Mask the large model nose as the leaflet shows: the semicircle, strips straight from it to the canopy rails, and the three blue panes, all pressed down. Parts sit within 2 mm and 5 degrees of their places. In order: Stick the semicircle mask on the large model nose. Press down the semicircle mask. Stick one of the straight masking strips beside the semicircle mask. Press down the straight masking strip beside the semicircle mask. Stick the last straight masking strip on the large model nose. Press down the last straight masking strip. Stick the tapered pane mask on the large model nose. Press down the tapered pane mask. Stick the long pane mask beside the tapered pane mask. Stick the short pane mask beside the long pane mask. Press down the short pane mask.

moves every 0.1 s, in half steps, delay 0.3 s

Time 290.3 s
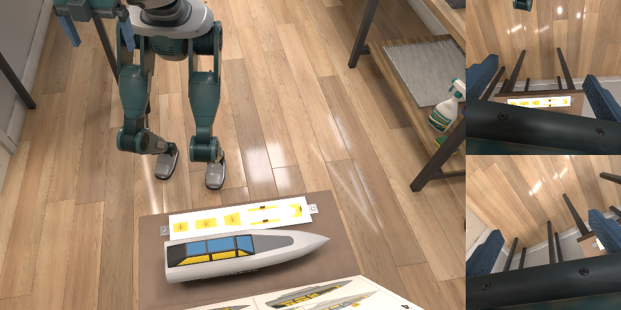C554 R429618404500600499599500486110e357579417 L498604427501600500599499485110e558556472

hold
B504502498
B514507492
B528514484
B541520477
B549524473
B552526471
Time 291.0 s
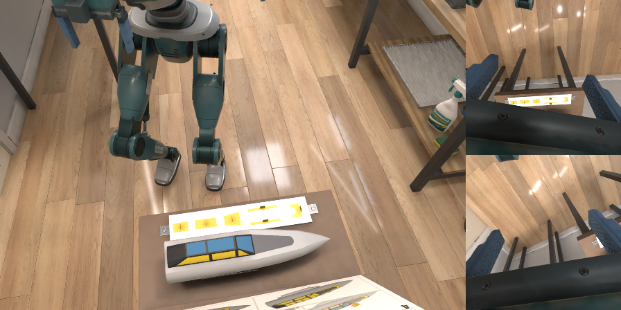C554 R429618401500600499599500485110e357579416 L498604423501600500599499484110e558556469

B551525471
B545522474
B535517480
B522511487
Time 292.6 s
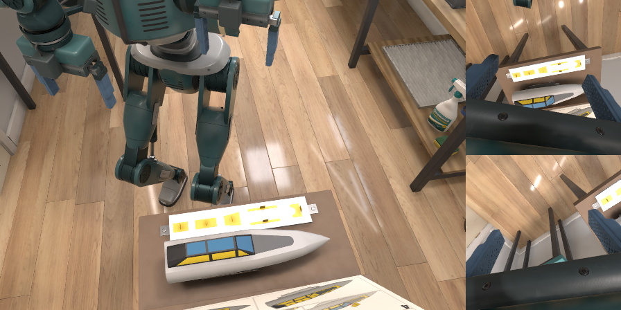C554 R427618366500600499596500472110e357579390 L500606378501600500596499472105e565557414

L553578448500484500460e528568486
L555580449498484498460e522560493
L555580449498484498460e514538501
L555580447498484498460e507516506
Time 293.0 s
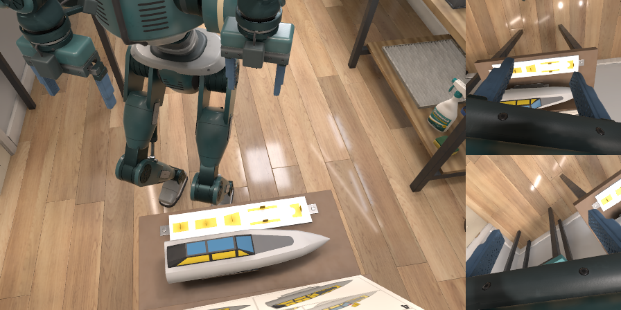C554 R427618366500600499596500472110e357579390 L510621368500600501599500483064e572572409

L555578447498484500500
L557580447498484498500
L557580447498484498500
L555582449498484500500
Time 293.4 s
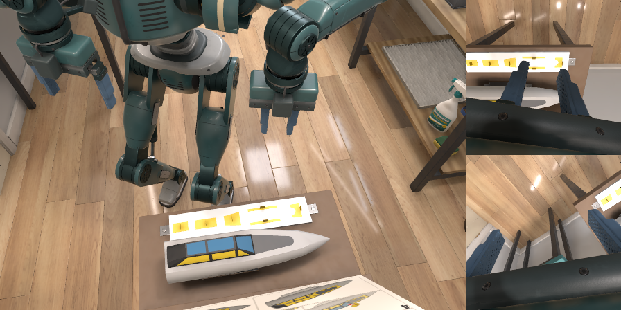C554 R427618366500600499596500472110e357579390 L520636358500600500600500493033e574578409

L550582452498484500500
L542582460498484500500
L531578470500486498500
L518564484500490498500
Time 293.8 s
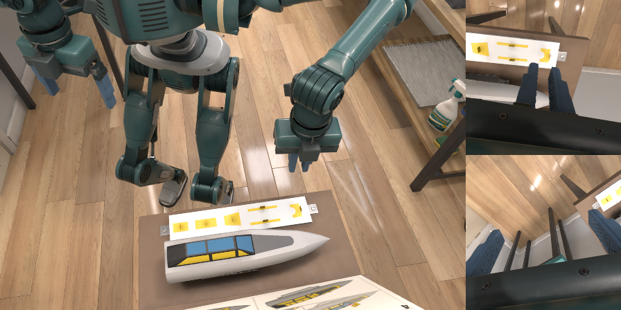C554 R427618366500600499596500472110e357579390 L531653347500600500600500504015e574581407

L508546494498492500500
L502524498
hold
L500502500
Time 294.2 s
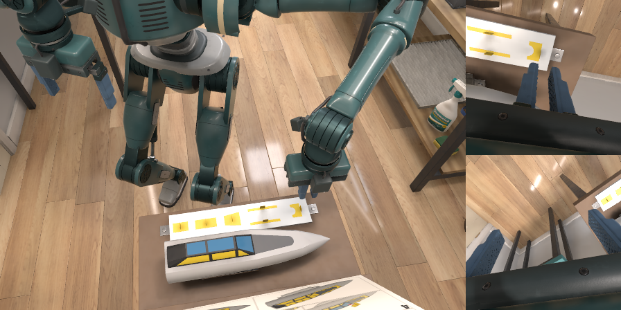C554 R427618366499600499596500472110e357579390 L536669342500600501599500513015e575589402

hold
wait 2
L498518500
L494536501
L492548500
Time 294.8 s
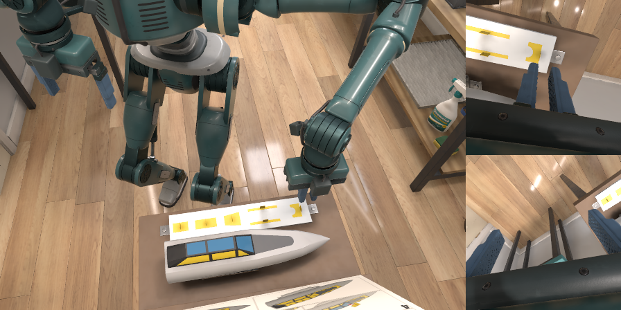C554 R427618366499600499596500472110e357579390 L536671342500600500599500514015e575590401

L494548499
L498538500
L500524500
L500514500
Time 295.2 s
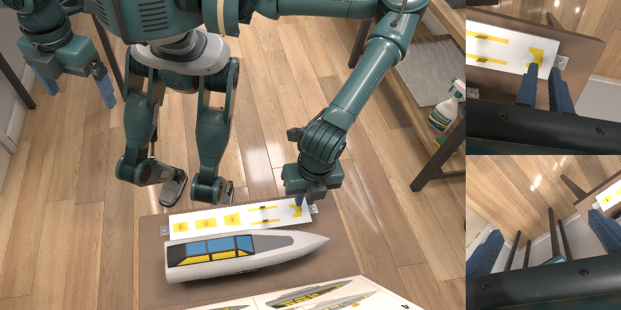C554 R427618366499600499596500472110e357579390 L535678342500600500599500514015e575596399

L500508500
L500504500
hold
hold
